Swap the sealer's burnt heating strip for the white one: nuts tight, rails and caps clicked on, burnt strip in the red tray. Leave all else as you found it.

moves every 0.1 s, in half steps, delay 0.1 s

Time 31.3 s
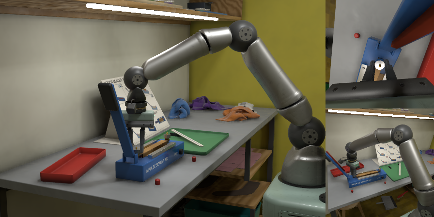C508 R480586586500600500400500491023e563494601

R500500500500396500500e499502516
R500500500500396500500
R500500500500396500500
R500500500500402500510
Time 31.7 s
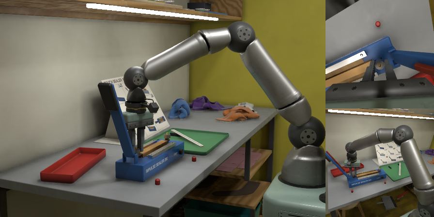C508 R480586586500600500437500422023e563495605

R500498500500440500500
R500500500500480500500
hold
R500500500500508500500
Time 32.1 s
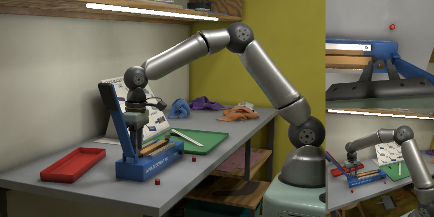C508 R480586586500600500470500405033e562495608

R500500500500546500500
R500500500500586500500
R500500500500602500500
R500500500500606500500
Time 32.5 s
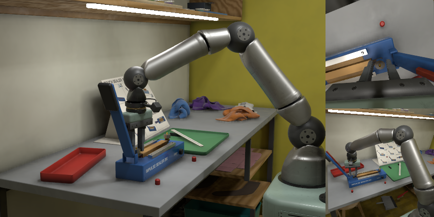C508 R480586586500600500432500427033e563495606

R500500500500606500500
R499498499500606500500
R500500500500604500500
R500500500500604500500
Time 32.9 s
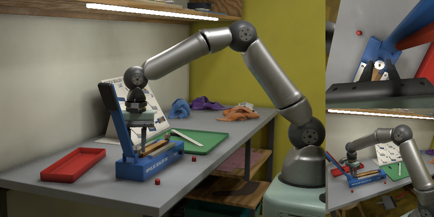C508 R480586586500600500400500500033e563494601

R500500500500606500500
R500500500500606500500
R500500500500604500500
R500500500500604500500
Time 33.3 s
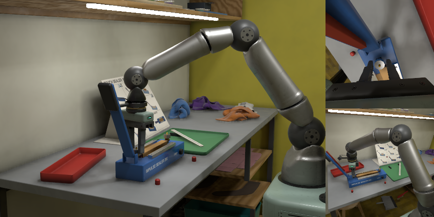C508 R480586586500600500432500573033e564493596

R500500500500604500500
R500500500500606500500
R500500500500606500500e503502470
R500500500500606500500
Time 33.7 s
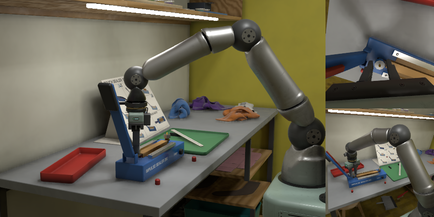C508 R480586586500600500506500600033e564493591

R501500499500604500500
R501502501500604500500
R500502500500606500500
R500500500500606500500
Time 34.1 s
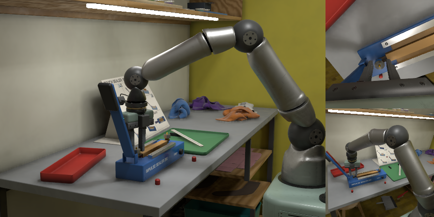C508 R480586586500600500577500564033e565494585

R500500500499604501500
R500500500499598501500
R500500500500560500500
hold
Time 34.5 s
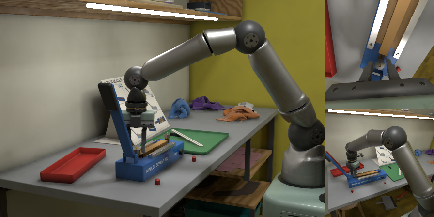C508 R480586586500600500600500495033e565495581

R500500500500502500500
R500500500500500500467
hold
hold
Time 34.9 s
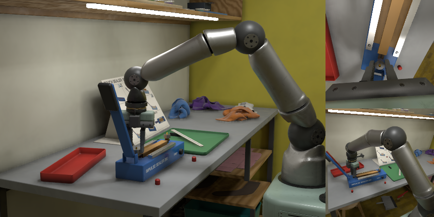C508 R480586586500600500600500492025e565495580

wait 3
R500500500500454500500
R500500500500410500500
R500500500500396500500
R500500500500394500500
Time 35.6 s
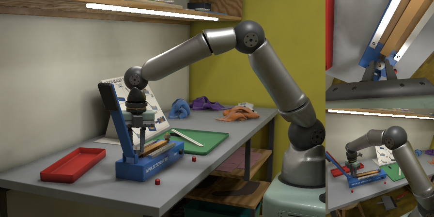C508 R480586586500600500597500526025e565494582

R500500500500394500500
R500500500500396500500
R500500500500396500500
R500500500500394500500e498498514
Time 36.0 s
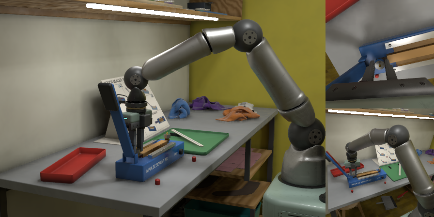C508 R480586586500600500548500588025e565494588

R500500500500394500500
R500500500500394500500
R500500500501394501500
R500500500501396501500
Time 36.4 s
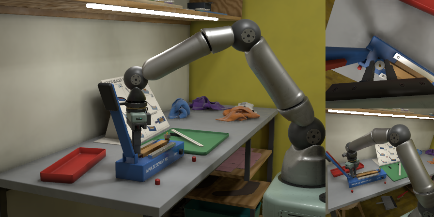C508 R480586586500600500468501595025e564493592

R500500500500396500500
R500500500500394500500
R500500500501394501500
R500500500501396501500
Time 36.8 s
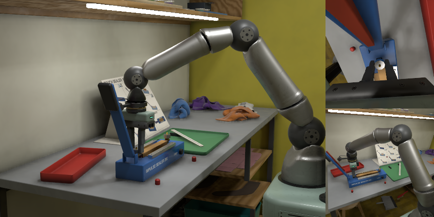C508 R480586586500600500409501542025e564494598

R500500500500396500500
R500498500500394500500
R500498500500394500500
R500500500500394500500
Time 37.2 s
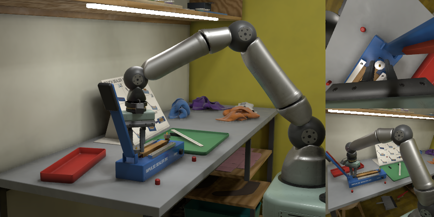C508 R480586586500600500407500463025e563494603

R500498500500396500500
R500498500500404500510
R500498500500440500508
R500500500500480500500
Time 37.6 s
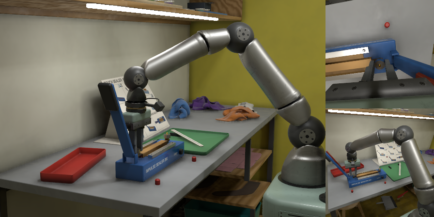C508 R480586586500600500461500408035e562495608

hold
R500500500500508500500
R500500500500544500500
R500500500500584500500
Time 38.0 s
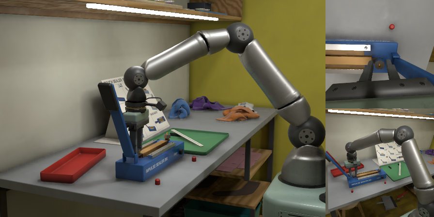C508 R480586586500600500467500406033e562495609

R500500500500602500500
R500500500500604500500
R500500500500604500500e506494470
R500500500500604500500
